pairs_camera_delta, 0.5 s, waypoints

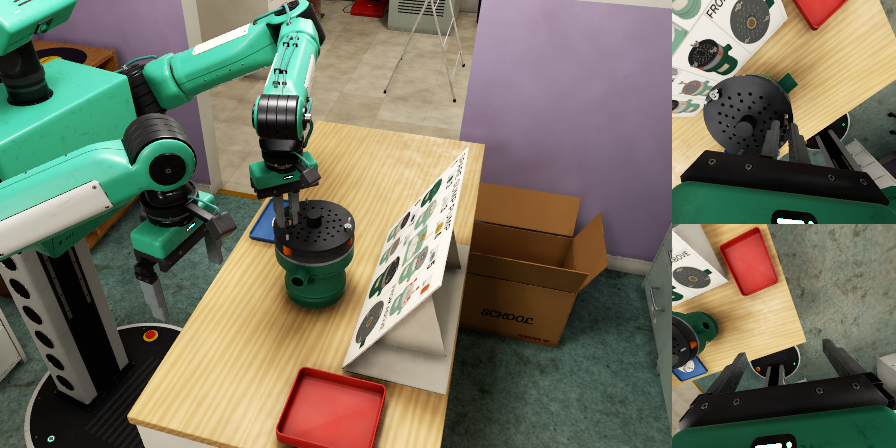R -203 80 783, 0 78 63, -45 56 -70, 110. L -90 -11 1045, 0 77 63, -92 25 -30, 14. Base. Camera 873, 1 -78 -63

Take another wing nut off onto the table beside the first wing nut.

R: position x=+0 y=-1 z=+1 | L: position x=+76 y=-103 z=+134 rotation rx=+0.1 ry=+6.5 rz=+5.4 grip=-14 | base forward=+0 left=+0 turn_left=+0.0
